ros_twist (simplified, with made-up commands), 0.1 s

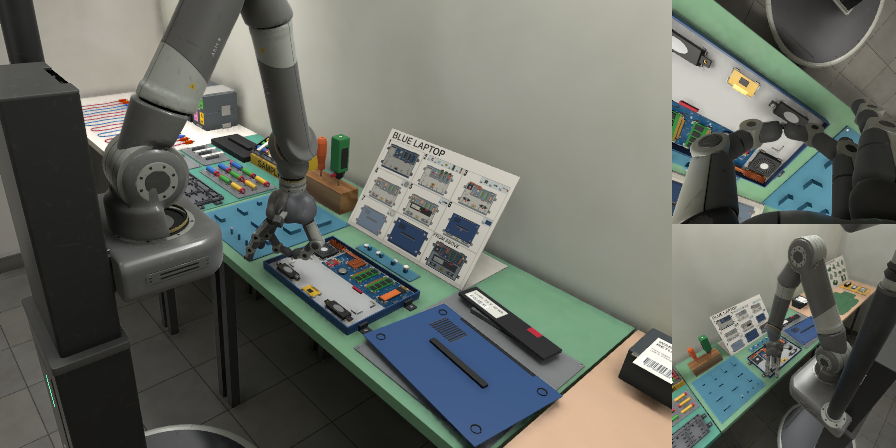R 387 34 65, 0 0 -100, -56 83 0, 1, tips 0 -14 158, 30 96 176, 0 10 160, -30 95 176. Base. Camera -225 -868 737, 56 68 -47, 79 -61 5

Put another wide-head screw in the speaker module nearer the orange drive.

twist: {linear: {x: 0.019, y: -0.258, z: -0.019}, angular: {x: 0.00, y: 0.00, z: 0.40}}
gripper: {position: 0.000}
thumb: {thumb_x: 0.000, thumb_y: 0.000, thumb_z: 0.000}
index: {index_x: 0.000, index_y: 0.000, index_z: 0.000}
middle: {middle_x: 0.000, middle_y: 0.000, middle_z: 0.000}
ring: {ring_x: 0.000, ring_y: 0.000, ring_z: 0.000}
cmd_vel: {linear: {x: 0.000, y: 0.000}, angular: {z: 0.00}}
